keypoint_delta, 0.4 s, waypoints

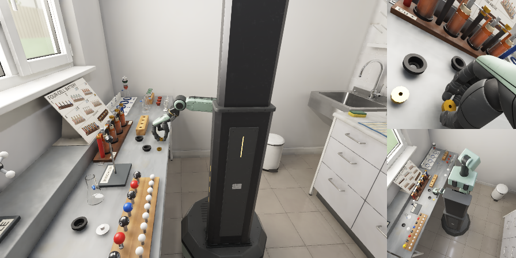R -192 593 1097, 0 100 0, -96 0 26, 18, tips 19 35 148, 32 71 150, 8 74 149, -13 49 73. Base. Camera 627, 0 44 90, 100 -1 0

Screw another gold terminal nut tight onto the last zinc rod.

R388399471487501508514501495t503520494i498490497m500491496r499504495 B500500500
